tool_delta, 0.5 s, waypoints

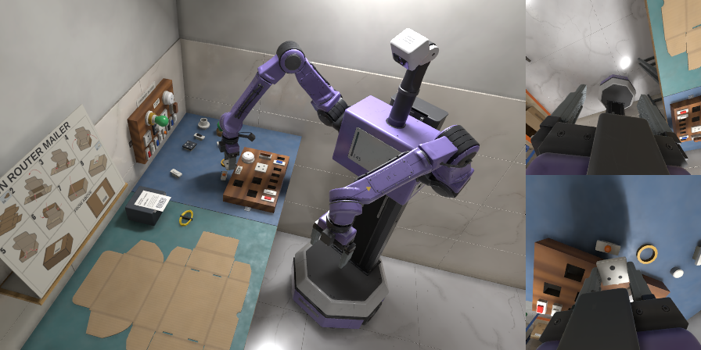R -60 1080 1189, 0 100 0, -36 -1 93, 49. L 256 888 625, 0 100 0, -69 0 72, 94. Base. Camera 1162, 5 69 72, 100 -7 0

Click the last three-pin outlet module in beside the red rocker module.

R468385500500500549490 L500500500 B500500500
